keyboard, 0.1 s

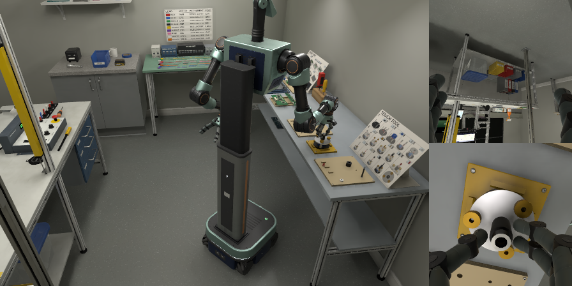R 690 1018 1685, 0 100 1, -91 1 -42, 30, tips 0 -24 146, 12 23 147, -12 23 147. L -51 1083 1784, -59 65 -48, 63 0 -78, 126, tips 0 75 145, 12 -74 147, -12 -74 147. Base. Camera 1964, 0 54 84, 100 1 0

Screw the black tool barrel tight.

R> q2 x11 thumb 0 1 0 index 0 -1 0
